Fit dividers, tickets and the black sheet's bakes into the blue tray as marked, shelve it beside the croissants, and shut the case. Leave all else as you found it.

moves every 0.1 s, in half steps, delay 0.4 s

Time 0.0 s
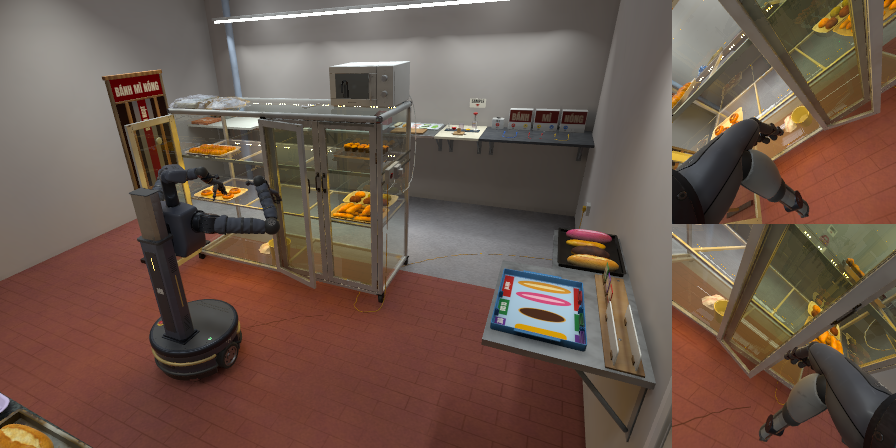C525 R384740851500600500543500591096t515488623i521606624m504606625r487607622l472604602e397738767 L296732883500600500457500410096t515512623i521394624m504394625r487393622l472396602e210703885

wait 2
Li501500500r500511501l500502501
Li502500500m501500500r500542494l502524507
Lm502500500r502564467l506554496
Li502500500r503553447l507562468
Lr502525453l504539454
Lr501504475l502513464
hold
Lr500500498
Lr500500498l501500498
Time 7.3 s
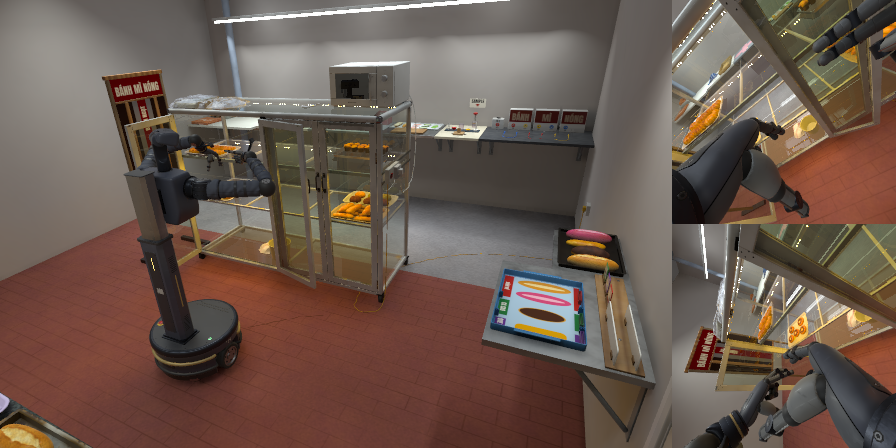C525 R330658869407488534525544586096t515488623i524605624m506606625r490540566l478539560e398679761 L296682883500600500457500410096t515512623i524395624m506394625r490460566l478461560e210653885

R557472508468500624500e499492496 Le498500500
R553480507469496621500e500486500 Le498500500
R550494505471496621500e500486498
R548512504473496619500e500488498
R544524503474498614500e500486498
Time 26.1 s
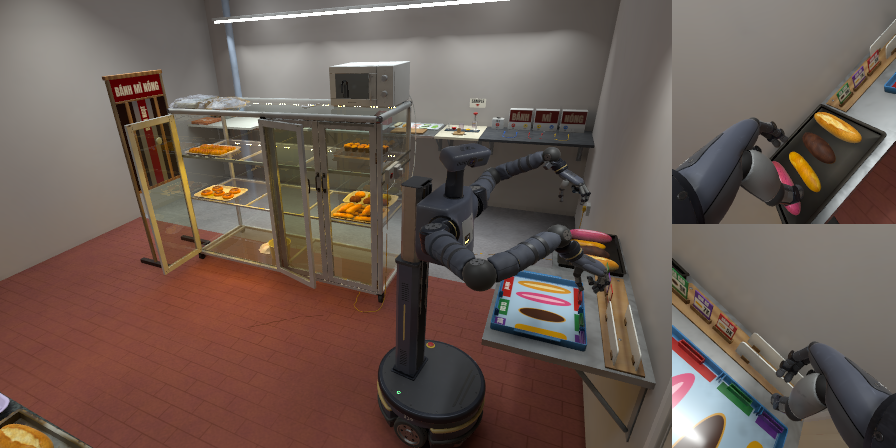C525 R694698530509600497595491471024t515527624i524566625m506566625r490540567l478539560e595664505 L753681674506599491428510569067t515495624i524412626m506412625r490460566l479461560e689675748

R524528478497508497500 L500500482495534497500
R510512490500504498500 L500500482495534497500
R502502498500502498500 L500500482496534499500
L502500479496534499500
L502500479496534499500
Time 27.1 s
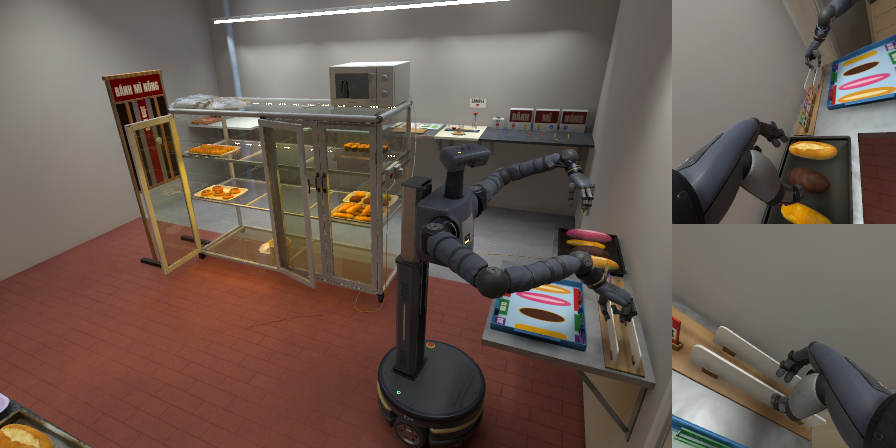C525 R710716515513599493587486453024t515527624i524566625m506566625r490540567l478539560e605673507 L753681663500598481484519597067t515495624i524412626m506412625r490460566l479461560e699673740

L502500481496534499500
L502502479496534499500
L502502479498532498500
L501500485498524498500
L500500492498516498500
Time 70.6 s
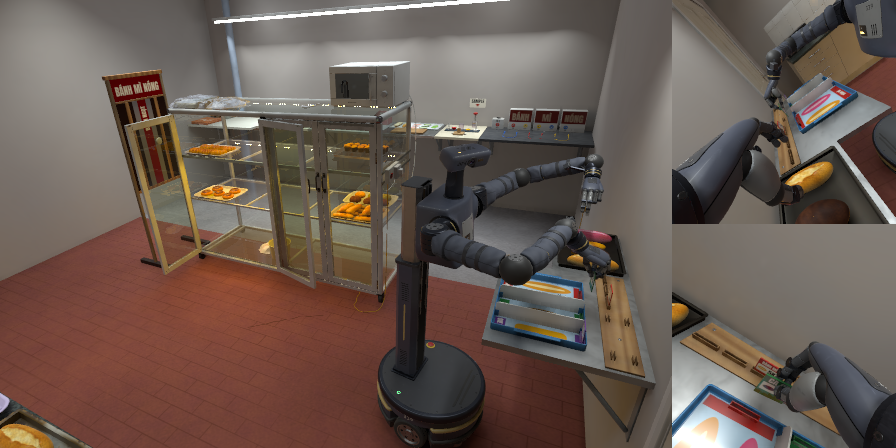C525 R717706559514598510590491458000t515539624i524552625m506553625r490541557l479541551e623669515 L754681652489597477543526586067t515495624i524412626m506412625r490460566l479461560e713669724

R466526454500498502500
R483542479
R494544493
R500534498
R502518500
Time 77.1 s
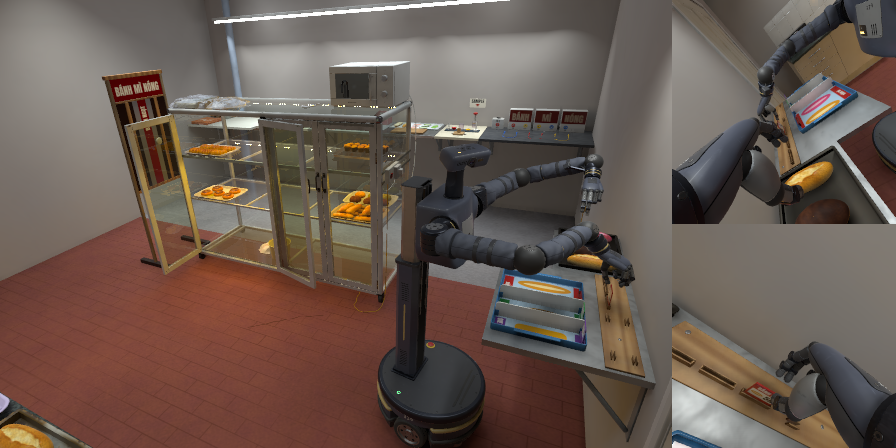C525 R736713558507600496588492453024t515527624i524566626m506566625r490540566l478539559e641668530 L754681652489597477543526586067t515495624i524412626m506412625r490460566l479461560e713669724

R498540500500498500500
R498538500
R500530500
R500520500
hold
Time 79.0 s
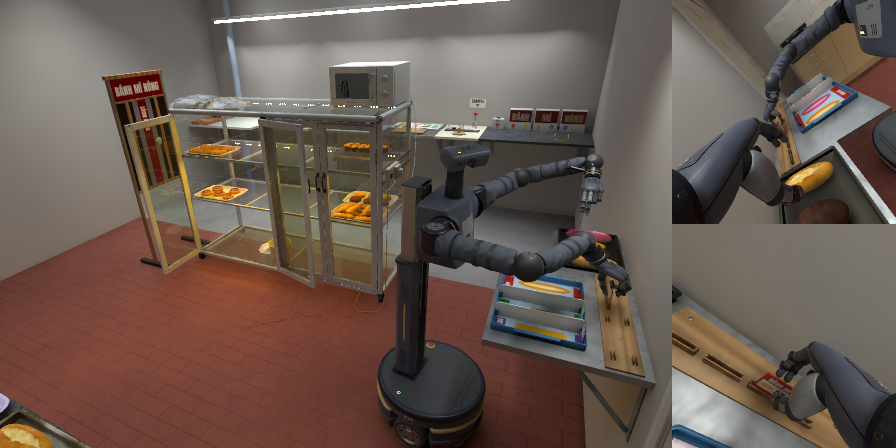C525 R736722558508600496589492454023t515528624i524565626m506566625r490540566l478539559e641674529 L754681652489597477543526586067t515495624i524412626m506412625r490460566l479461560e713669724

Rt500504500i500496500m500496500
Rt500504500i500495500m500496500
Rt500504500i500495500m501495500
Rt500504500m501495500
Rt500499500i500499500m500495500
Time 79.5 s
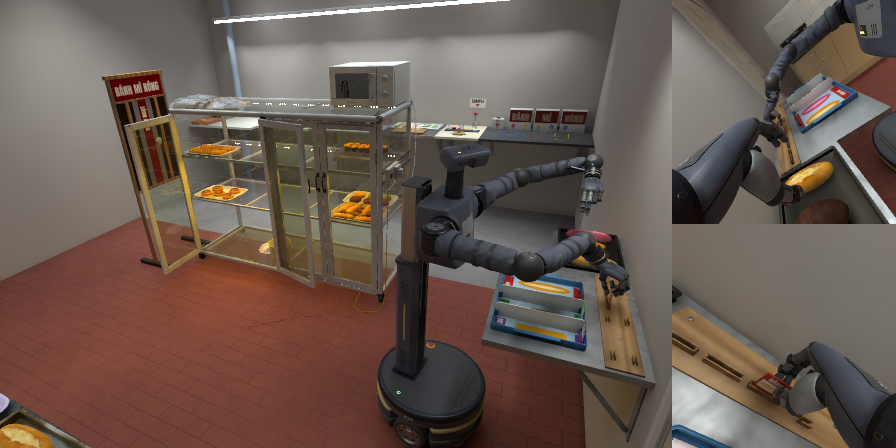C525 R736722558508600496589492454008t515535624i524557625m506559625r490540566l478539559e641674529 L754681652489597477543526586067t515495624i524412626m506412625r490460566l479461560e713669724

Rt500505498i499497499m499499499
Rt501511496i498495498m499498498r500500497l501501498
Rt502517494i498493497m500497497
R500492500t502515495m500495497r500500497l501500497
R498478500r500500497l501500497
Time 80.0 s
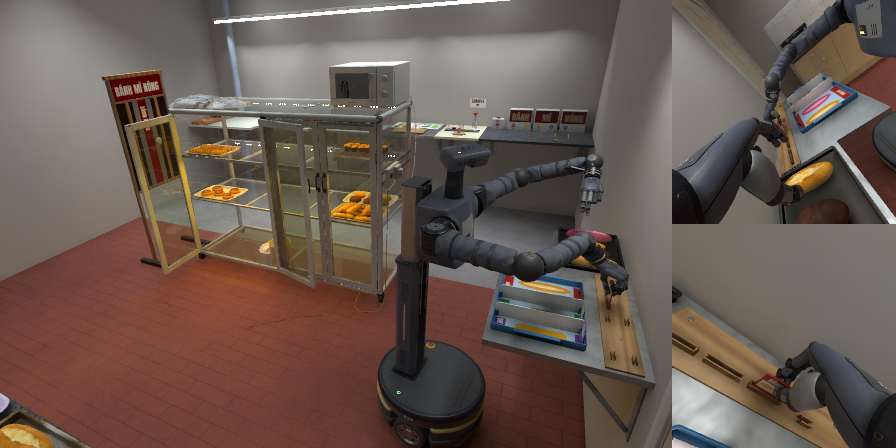C525 R736722558508600496589492454001t515537625i524553626m507553626r490540566l478539559e641674529 L754681652489597477543526586067t515495624i524412626m506412625r490460566l479461560e713669724

R491464506i498492497r500500497
R474454514r500500497l500500498
R454460524r500500497l500500498e485470487
R433476533502502502500e477474480
R426494537503504503500r500501497l500501498
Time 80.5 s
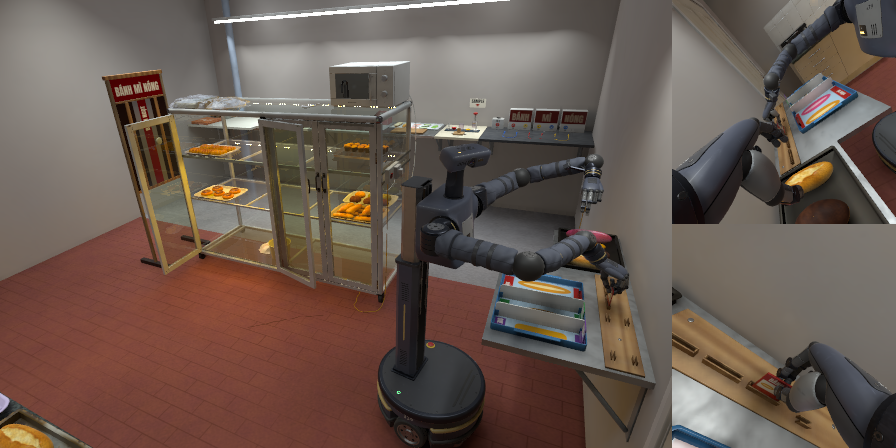C525 R736721558508600496589492454000t515540624i524552626m506553625r490540563l479539557e641673529 L754681652489597477543526586067t515495624i524412626m506412625r490460566l479461560e713669724

R432506535503504503500
R450514525502504502500
R476518511502502502500r499501499l500501499
R495516503
R500508500
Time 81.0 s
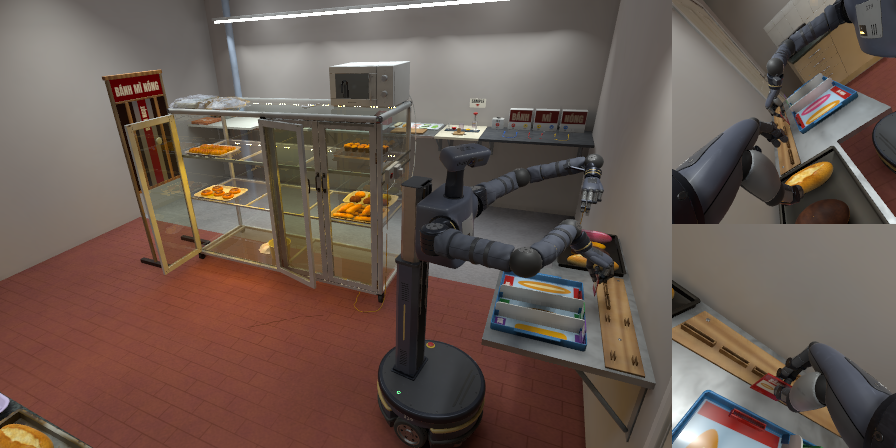C525 R722713565507600497588492453000t515539624i524552626m506553625r491540558l479540553e636668524 L754681652489597477543526586067t515495624i524412626m506412625r490460566l479461560e713669724

Rr500501499l500501499
hold
hold
hold
hold
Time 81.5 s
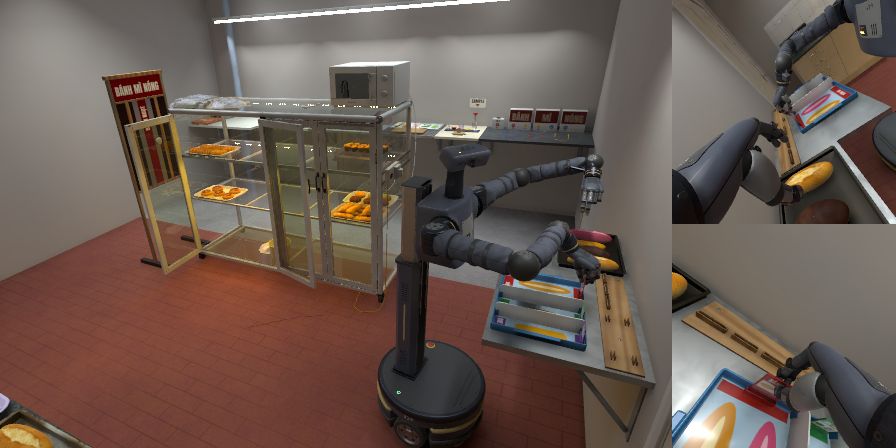C525 R716716569506600498587494451000t515539624i524552626m506553625r490542557l478541552e634670523 L754681652489597477543526586067t515495624i524412626m506412625r490460566l479461560e713669724

R498504498500502498500
R498506498499504496500
R496510499
R498510498
R500510498
R500510500
R500510500
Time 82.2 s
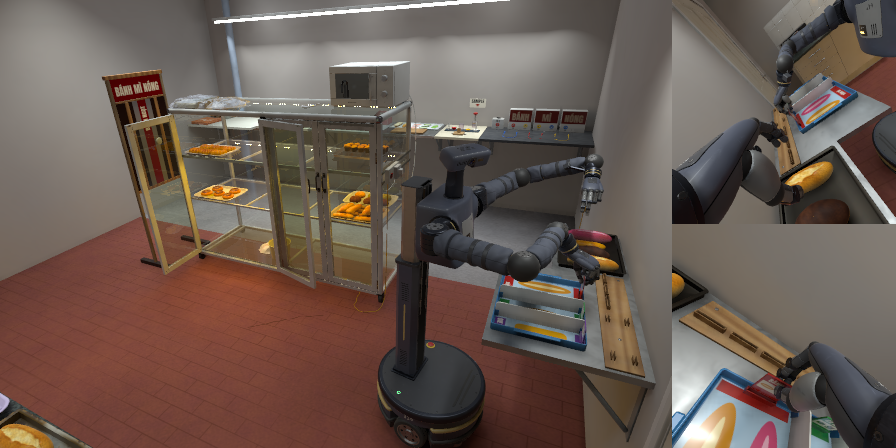C525 R716717568508600498586492450000t515539624i524552626m506553625r490542556l478542551e634670523 L754681652489597477543526586067t515495624i524412626m506412625r490460566l479461560e713669724

R500510500
R500510500
R500510500
R498510500
R498510500
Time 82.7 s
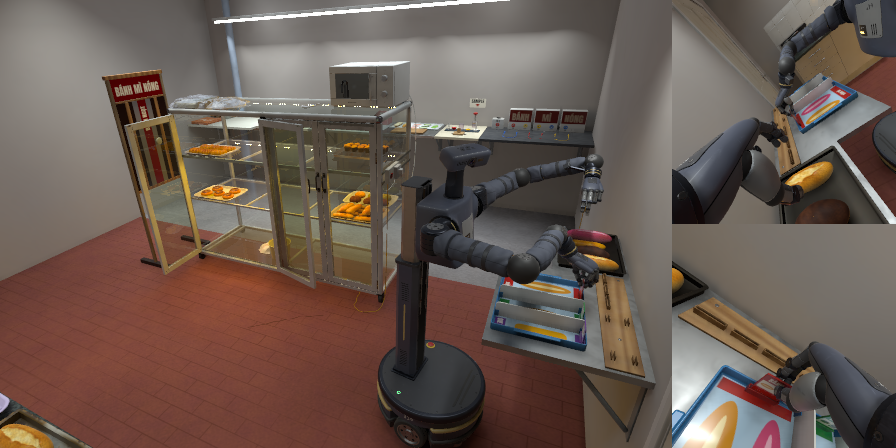C525 R715720568508600498586492450000t515539624i524552626m506553625r490542556l478542551e634672523 L754681652489597477543526586067t515495624i524412626m506412625r490460566l479461560e713669724

R500510500
R500510500
R500506500
R500502500
hold
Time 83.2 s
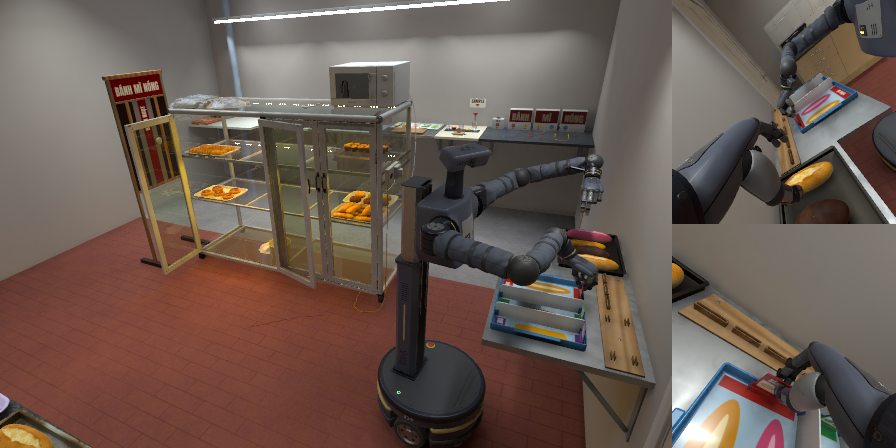C525 R715723568508600498586492450000t515539624i524552626m506553625r490542556l478542551e634673522 L754681652489597477543526586067t515495624i524412626m506412625r490460566l479461560e713669724

hold
Rt501507498i499496499m500497499 Lt500504500i500496500m500497500
Rt500499500i500499500m500499500
Rt500498500i500502500m500502500
Rt500497500i500504500m500503500
Rt500497500m500505500
Rt500493500i500511500m500508500r500499502l500499501
Rt500492500i500511500m500509500r500497503l501498505
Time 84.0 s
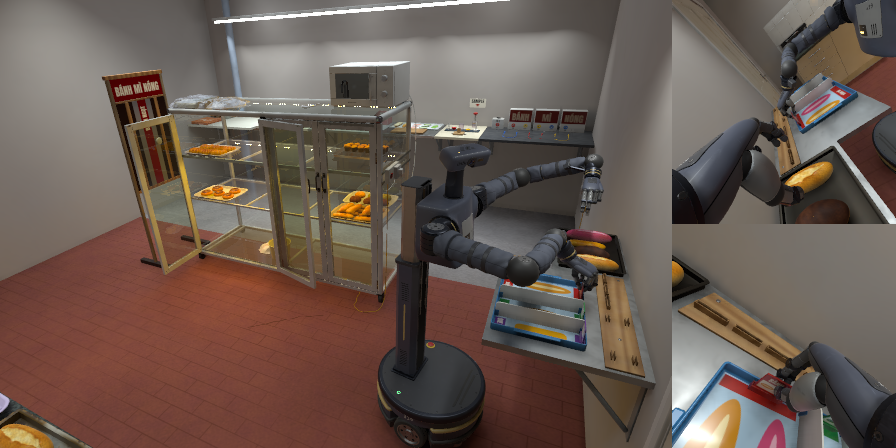C525 R715724568508600498586492450000t515539624i524552626m507554625r490542556l478542551e634674523 L754681652489597477543526586072t515497624i524409626m506410625r490460566l479461560e713669724

Rt500493500m500507500r500498506l500499503
Rr500499504l501499506
Rm500502500r500500503l500499504
Rr500500502
Rr500500502l500499502
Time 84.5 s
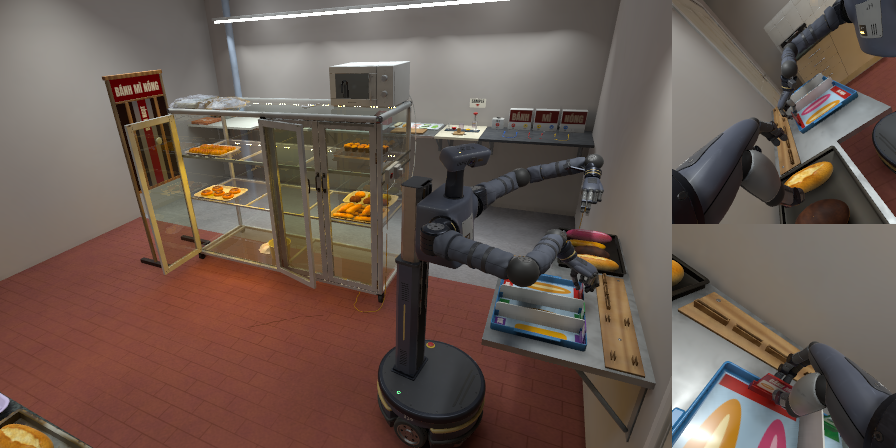C525 R715724568508600498586492450016t515532624i524562626m507562625r490541557l478541552e634674523 L754681652489597477543526586074t515498624i524408626m506409625r490460566l479461560e713669724

R498490500r500500502e500490500 L504512499502500498500
R500470500r500500502l501500501e498478498 L514536497505500493500
R503448495r500500502e498468500 L521560495508502490500
R510430488e496460501 L529578494510502488500
R497426476500494500500r500500501 L533584493511500485500
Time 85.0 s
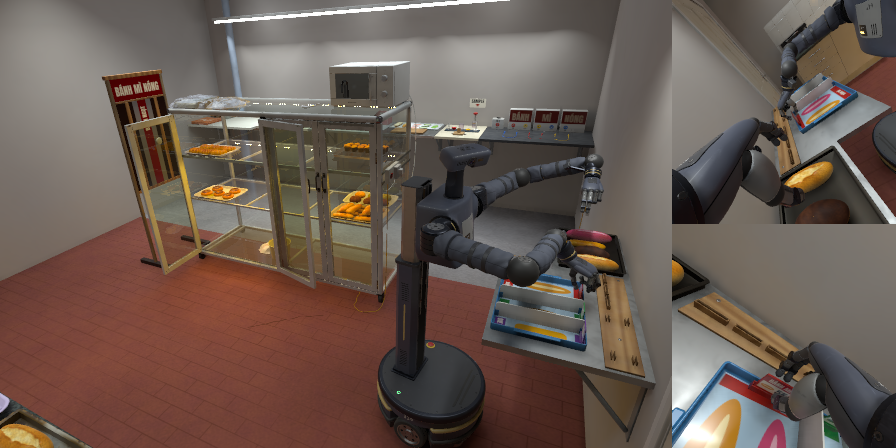C525 R715724568508600498586492450024t515528624i524566626m507566625r490540563l478539558e634674523 L754681652489597477543526586074t515498624i524408626m506409625r490460566l479461560e713669724

R468440464500484502500 L533588493511500483500
R441454454501476504500 L531586491511500483500
R425462447501472506500 L530586489513500483500
R420464444499470506500 L527574492511500485500
R419464446499470506500 L520552496506500489500e505504495
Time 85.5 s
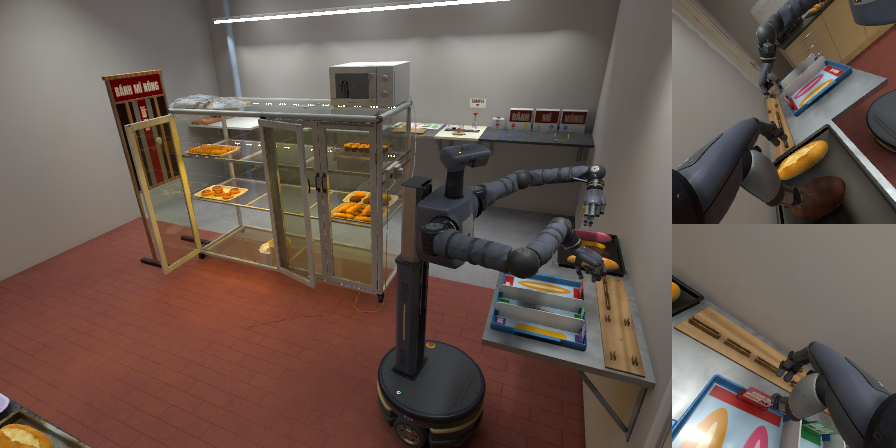C525 R716710566508600498587492452024t515527624i524566626m507566625r490540565l479539559e632666522 L761698651498599484546515588074t515498624i524408626m506409625r490460566l479461560e715672722

R419464448501470506500 L510526500503500493500
R419464446501470506500 L502508500
R418470442501470504500
R419478440499470504500
R421488437498472502500 L500500500
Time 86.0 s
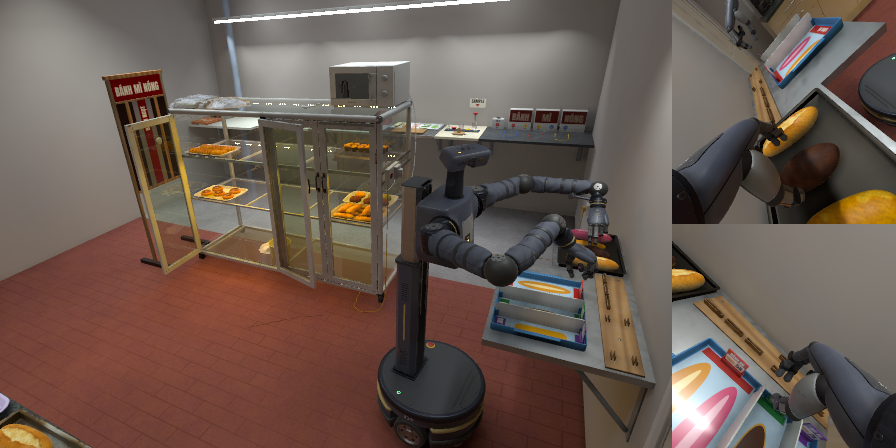C525 R697699552504600499597496475024t515527624i524566626m507566625r490540565l479539559e608664508 L769719649511599493547501588074t515498624i524408626m506409625r490460566l479461560e716676719

R420496435500472502500
R420500433500472502500
R422502431500472500500
R422502431500472500500
R422502431500472502500
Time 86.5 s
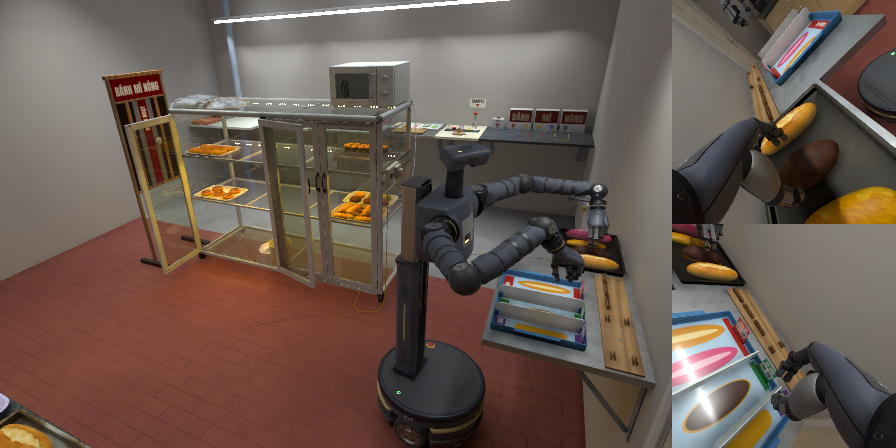C525 R675692536501600500600499502024t515527624i524566626m507566625r490540565l479539559e580667503 L770720649512599494547500588074t515498624i524408626m506409625r490460566l479461560e716675719

R422502431498472502500
R422502431498472500500
R422502431500472500500
R422502431500472500500
R434502441498476500500
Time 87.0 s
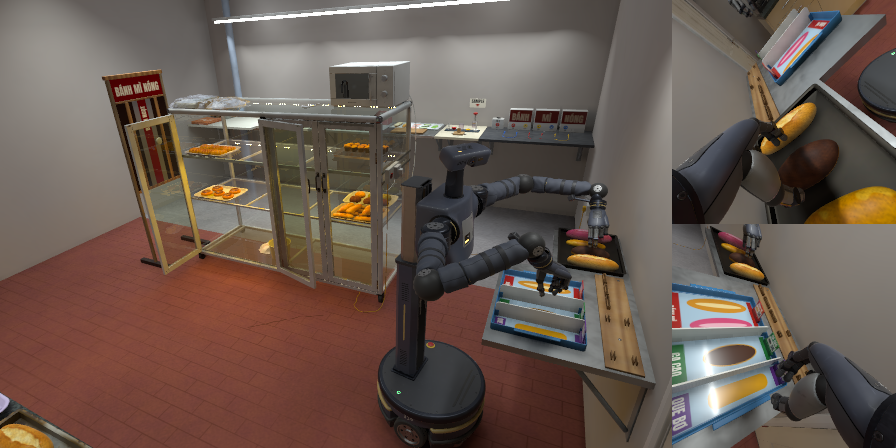C525 R653692518500600501596499528024t515527624i524566626m507566625r490540565l479539559e557672506 L769720649512599494547500588074t515498624i524408626m506409625r490460566l479461560e716676719

R454502459498484502500
R475500479500490502500
hold
hold
R500500500
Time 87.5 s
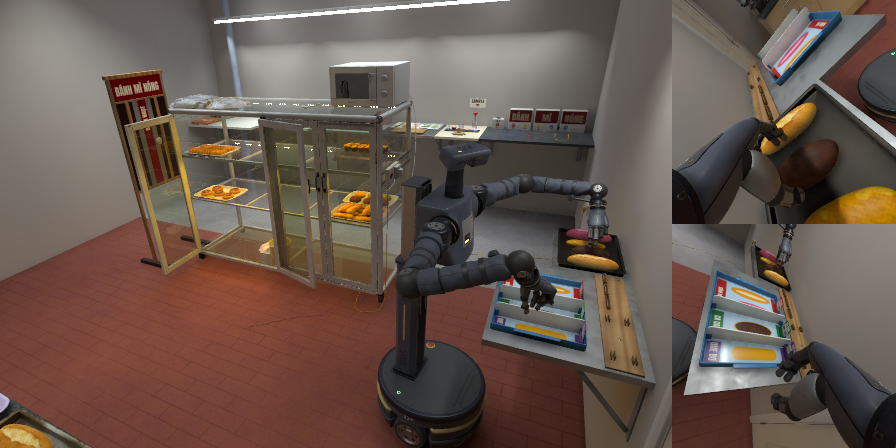C525 R633693500501600500586499550024t515527624i524566626m507566625r490540565l479539559e545673511 L769720649512599494547500588074t515498624i524408626m506409625r490460566l479461560e716676719

hold
L500506500500502500500
L500518502500506500500
L500530502500508500500
L500538502
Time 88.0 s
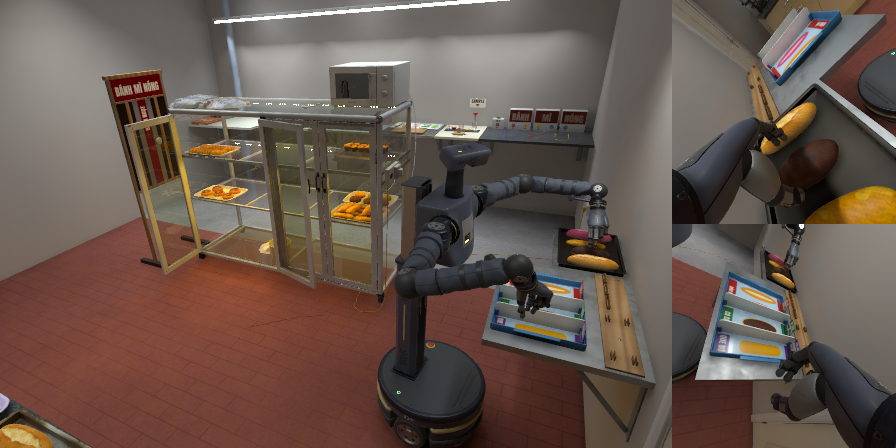C525 R629693497500600500584500554024t515527624i524566626m507566625r490540565l479539559e544673511 L770720649512599494547500588074t515498624i524408626m506409625r490460566l479461560e716676719

L500538502
L500534502
L498530500
L498526500
L500518500
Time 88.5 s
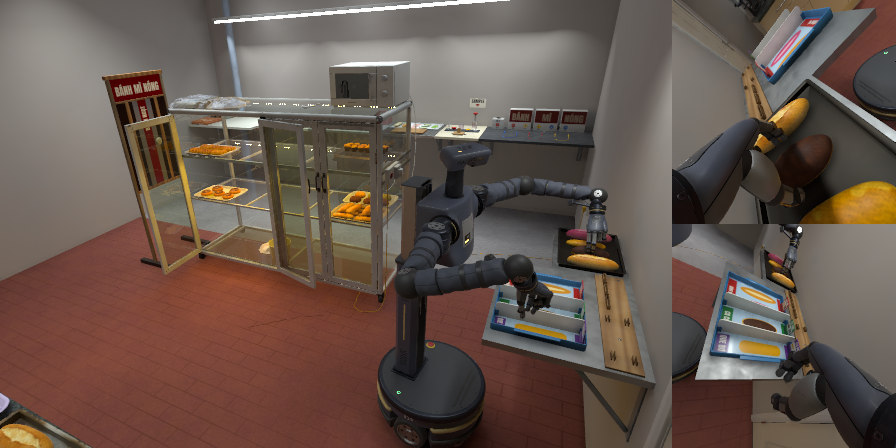C525 R629693497500600500584500554024t515527624i524566626m507566625r490540565l479539559e544673511 L770727650512599493551500586074t515498624i524408626m506409625r490460566l479461560e717677718

L500512500
L500506500
L500502500
hold
hold
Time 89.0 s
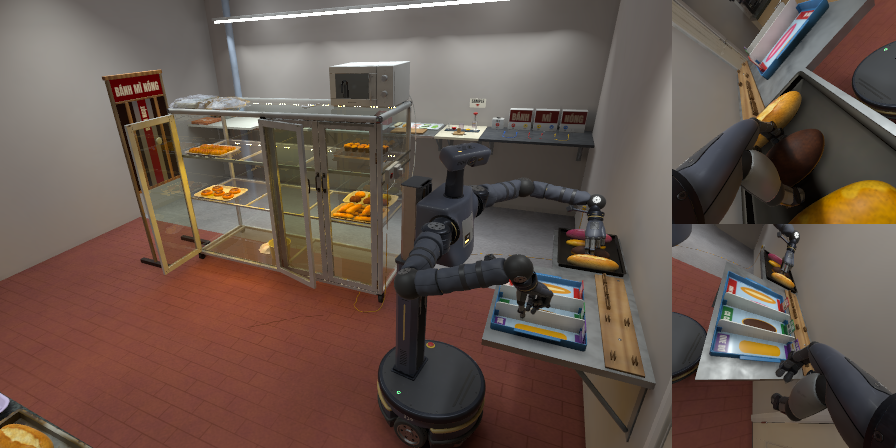C525 R629693497500600500584500554024t515527624i524566626m507566625r490540565l479539559e544673511 L770733650512599493551500586074t515498624i524408626m506409625r490460566l479461560e717680718

Lt502485500i497513500m498512500
hold
Li498512500m499512500
hold
hold
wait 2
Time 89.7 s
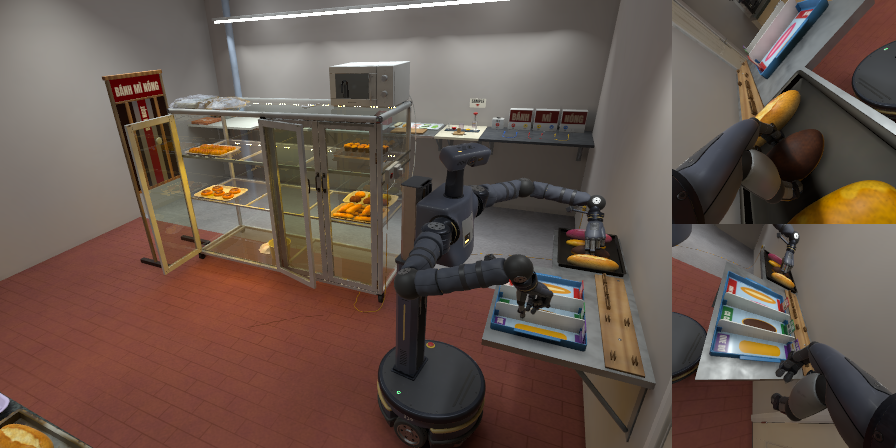C525 R629693497500600500584500554024t515527624i524566626m507566625r490540565l479539559e544673511 L770734650512599493551500586057t516489625i522417626m504417626r490460566l479461560e717680718

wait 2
L500486500
L498472500
R500500500 L493456495
L483444487
L470432476e498476509
L458426466500502500500e495476507
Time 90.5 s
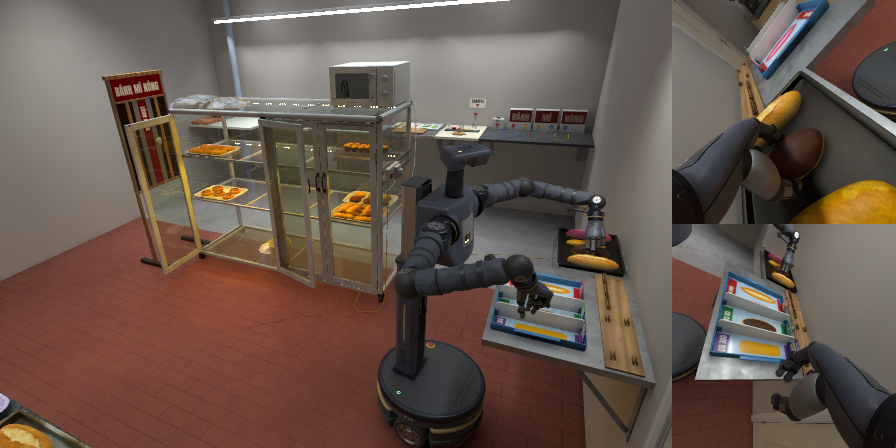C525 R629693497500600500584500554024t515527624i524566626m507566625r490540565l479539559e544673511 L770732650512599493551500586050t517486625i521421626m504421626r490460566l479461560e717680718

L448428460e495478505
L444436457500500500500
L434456451
L425478447
L418492444
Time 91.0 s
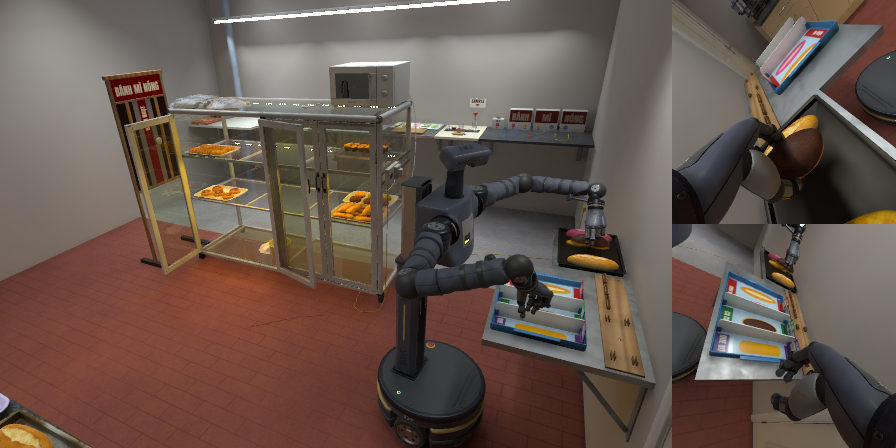C525 R629693497500600500584500554024t515527624i524566626m507566625r490540565l479539559e545673511 L764717645512599493551500586050t517486625i521421626m504421626r490460566l479461560e716675720

L416498443
L414500443e506492489
Re498494500 L414500443e505490485
L416498443e512492479
L416500443e516494470
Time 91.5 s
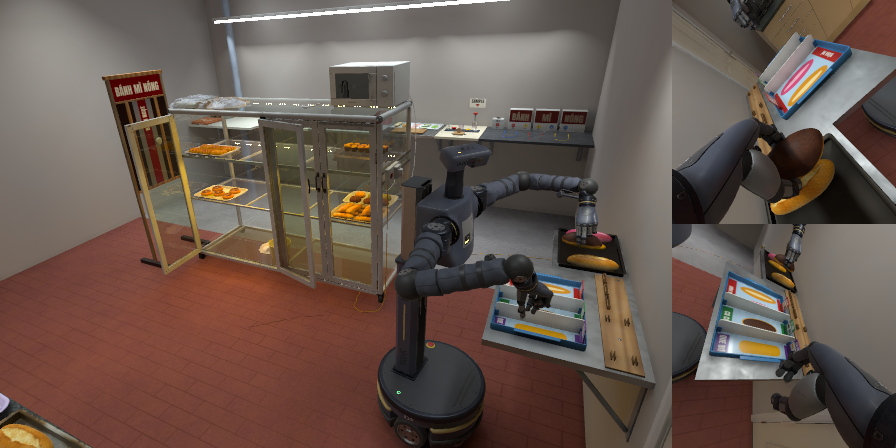C525 R629693497500600500584500554024t515527624i524566626m507566625r490540565l479539559e545674511 L743707630512599493551499586050t517486625i521421626m504421626r490460566l479461560e716673720

L416500443e518490461
L416500443
L417498440
L422498435498500500500
L431500429496498501500
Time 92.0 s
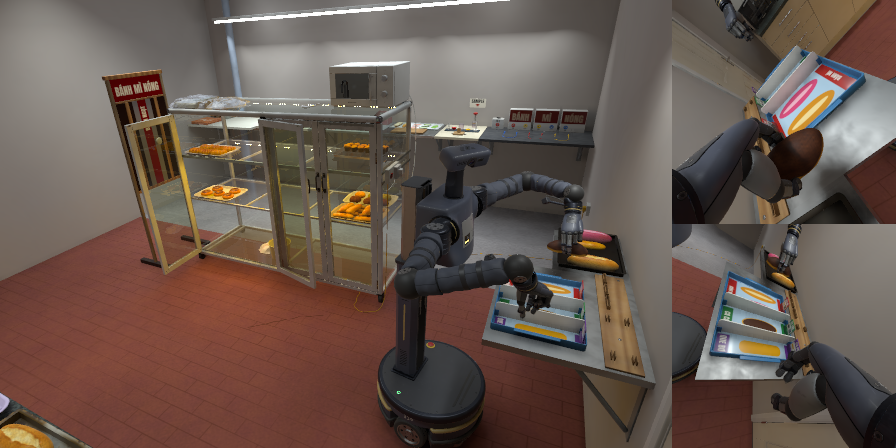C525 R629693497500600500584500554024t515527624i524566626m507566625r490540565l479539559e544673511 L720708614512599493551499586049t517486625i521421626m504421626r490460566l479461560e718671715

L438500423495498503500e518482422
L439500419493498504500
L443498416493498504500
L443498416495498503500
L445500416495496503500
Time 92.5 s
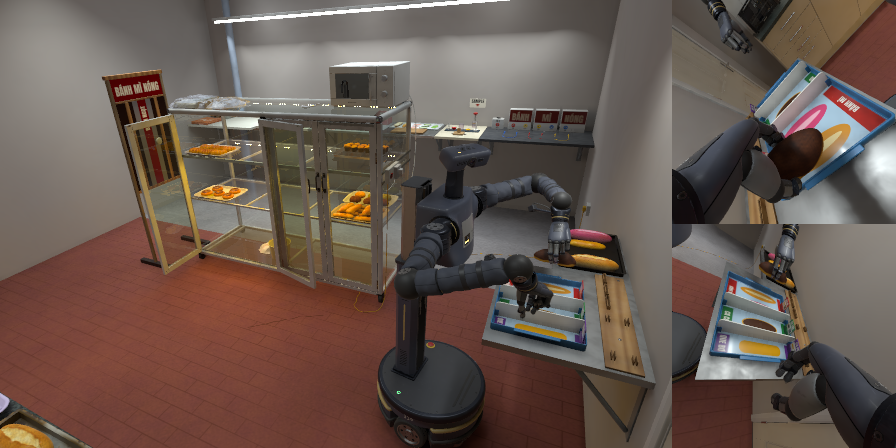C525 R629693497500600500584500554024t515527624i524566626m507566625r490540565l479539559e545673511 L699708596512599492550501586049t517486625i521421626m504421626r490460566l479461560e724668699

L445502416492496502500e495488409
L446504420492498502500e489490412
L451510427e486498419
L459524435497498503500e484508428
L469534443
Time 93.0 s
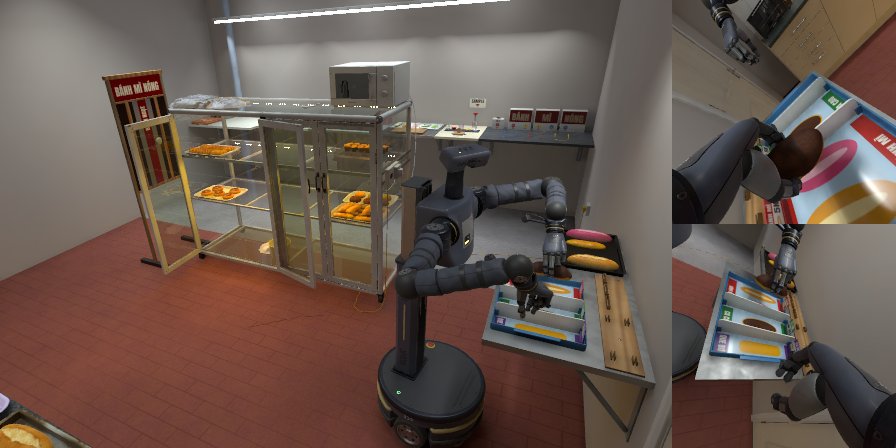C525 R629693497500600500584500554024t515527624i524566626m507566625r490540565l479539559e545674511 L683708573509599487548507587049t517486625i521421626m504421626r490460566l479461560e727664674

L475540452
L483532467
L490520482
L494508493
hold
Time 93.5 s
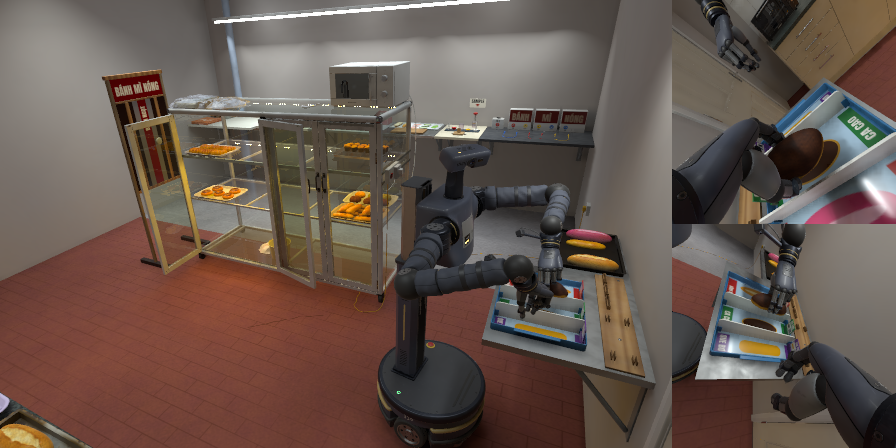C525 R629693497500600500584500554024t515527624i524566626m507566625r490540565l479539559e545673511 L672714555507599485547510588049t517486625i521421626m504421626r490460566l479461560e723665653

L500500500
hold
hold
hold
L502514502
L504532499
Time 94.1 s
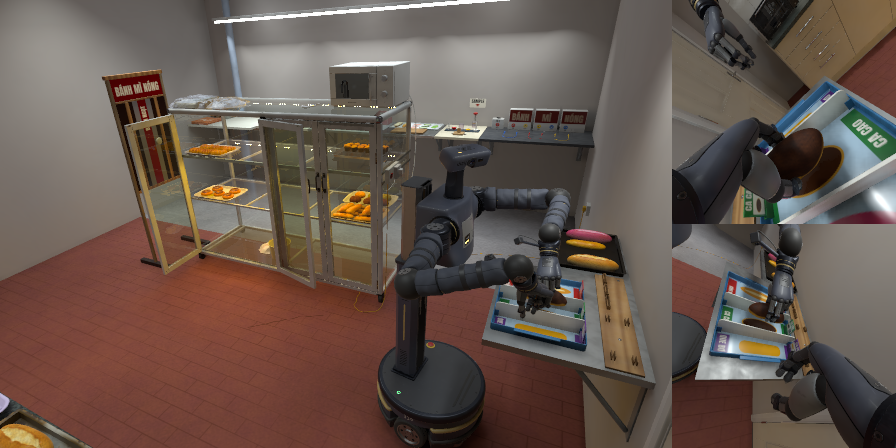C525 R629693497500600500584500554024t515527624i524566626m507566625r490540565l479539559e545673511 L670718551508598484547511588049t517486625i521421626m504421626r490460566l479461560e721668647

L504546499
L503548497
L502542500
L500532500
L500522500e500506498
L500514500
